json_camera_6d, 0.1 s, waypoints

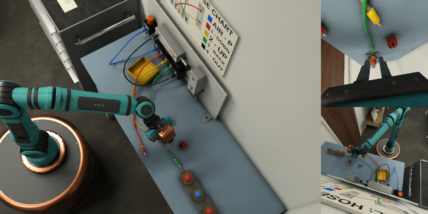R 37 175 1569, 49 78 39, 75 -60 26, 26. Camera 1600, 2 -39 -92
{"arm": {"position": [0.037, 0.175, 1.569], "rotation": [-0.442, -0.170, 0.881, 0.753, -0.604, 0.262], "gripper": 0.026}}

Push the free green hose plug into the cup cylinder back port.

{"arm": {"position": [0.037, 0.182, 1.576], "rotation": [-0.419, -0.190, 0.888, 0.787, -0.563, 0.251], "gripper": 0.026}}
